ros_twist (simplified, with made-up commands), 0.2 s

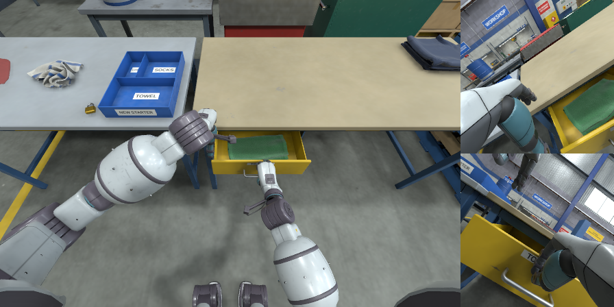R 550 -133 705, 57 0 -82, 82 0 57, 0, tips 21 49 153, 30 64 154, 6 58 152. L 601 73 884, 14 0 -99, -99 0 -14, 119, tips 21 13 152, 30 -130 154, 6 -130 155. Base. Head 0 58. Camera 178 0 1439, 53 0 -85, 0 -100 0

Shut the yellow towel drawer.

right_twist: {linear: {x: 0.095, y: 0.000, z: -0.001}, angular: {x: 0.00, y: -0.05, z: 0.00}}
right_gripper: {position: 0.000}
right_thumb: {thumb_x: 0.000, thumb_y: 0.000, thumb_z: 0.000}
right_index: {index_x: 0.000, index_y: 0.000, index_z: 0.000}
right_middle: {middle_x: 0.000, middle_y: 0.000, middle_z: 0.000}
left_twist: {linear: {x: 0.000, y: 0.000, z: 0.000}, angular: {x: 0.00, y: 0.00, z: 0.00}}
left_gripper: {position: 0.119}
left_thumb: {thumb_x: 0.000, thumb_y: 0.000, thumb_z: 0.000}
left_index: {index_x: 0.000, index_y: 0.000, index_z: 0.000}
left_middle: {middle_x: 0.000, middle_y: 0.000, middle_z: 0.000}
cmd_vel: {linear: {x: 0.000, y: 0.000}, angular: {z: 0.00}}
head: {pan: 0.00, tilt: 0.00}
